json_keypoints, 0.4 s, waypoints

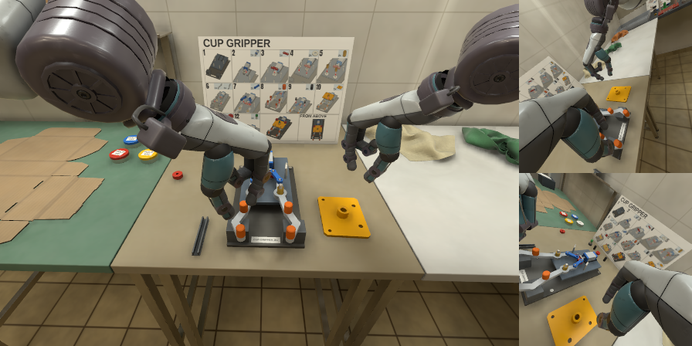R 663 -193 113, 0 0 -100, 87 50 0, 11, tips 21 36 153, 23 79 155, 8 55 93. L 542 40 130, 0 0 -100, -68 73 0, 11, tips 21 -36 153, 23 -80 155, 9 -54 92. Base. Camera 265 2 392, 80 2 -60, 2 -100 0
{"right": {"points": [663.0, -192.9, 233.3, 649.5, -200.3, 113.3, 676.2, -185.0, 113.3], "thumb": [21.3, 36.0, 152.8], "index": [23.2, 79.5, 155.0], "middle": [8.1, 54.7, 92.7]}, "left": {"points": [541.6, 39.7, 249.6, 531.0, 51.6, 129.6, 552.2, 28.9, 129.5], "thumb": [21.2, -36.0, 153.2], "index": [23.5, -80.5, 154.6], "middle": [8.9, -54.4, 92.3]}, "base": [0.0, 0.0, 0.000]}

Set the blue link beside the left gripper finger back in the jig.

{"right": {"points": [662.9, -193.0, 233.2, 649.5, -200.3, 113.2, 676.1, -185.1, 113.2], "thumb": [21.0, 35.7, 152.8], "index": [23.0, 79.8, 154.3], "middle": [8.5, 54.8, 92.3]}, "left": {"points": [541.2, 39.5, 248.5, 523.1, 59.8, 128.6, 559.7, 20.1, 128.5], "thumb": [21.2, -16.0, 156.2], "index": [21.5, -100.5, 157.6], "middle": [8.8, -54.6, 91.7]}}
